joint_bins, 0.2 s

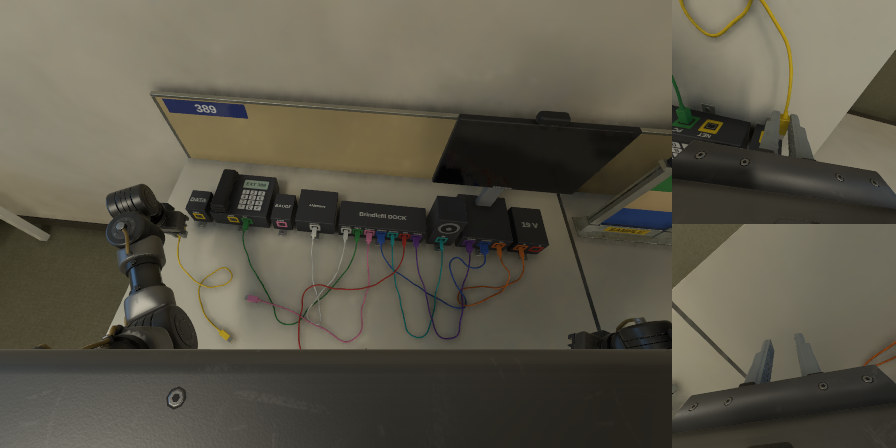R joints -11 79 -45 106 -36 -24 122, 197 -530 75, 0 1 -100, 42 91 0, 30. L joints 16 4 27 79 -7 -86 -24, 523 434 76, 19 1 -98, 6 100 2, 13. Torso joints 900. Base. Head 0 60. Camera 119 0 829, 50 0 -87, 0 -100 0

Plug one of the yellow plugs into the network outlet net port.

129 127 128 127 126 128 128 71 140 133 119 96 129 146 129 0 128 128 128 128 128 128
